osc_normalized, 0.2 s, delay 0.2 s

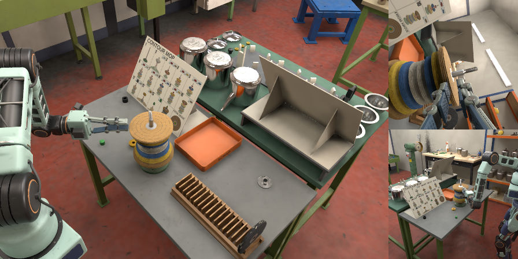R 480 171 218, 65 -76 -1, 1 0 100, 17. Base. Camera -34 -514 1046, 57 40 -71, 61 -79 4

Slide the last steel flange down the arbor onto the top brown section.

[-0.073, -0.076, 0.133, 0.170, -0.071, -0.080, 0.25, 0.000, 0.000, 0.000]
